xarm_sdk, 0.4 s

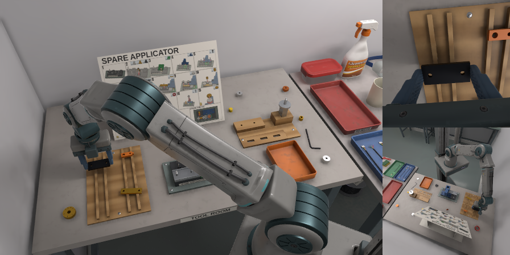R 663 -68 861, 1 0 -100, -77 -64 -1, 69. Base. Camera 102 371 1677, 31 -62 -72, -90 -43 -2
arm.set_servo_cartesian([663.3, -67.9, 860.7, -179.7, -0.2, -50.4])
arm.set_gripper_position(533)
base.move(0.0, 0.0, 0.0)

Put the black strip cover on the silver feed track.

arm.set_servo_cartesian([583.0, -95.2, 886.0, -179.8, 0.0, -50.5])
arm.set_gripper_position(455)
base.move(0.1, 0.0, 0.0)
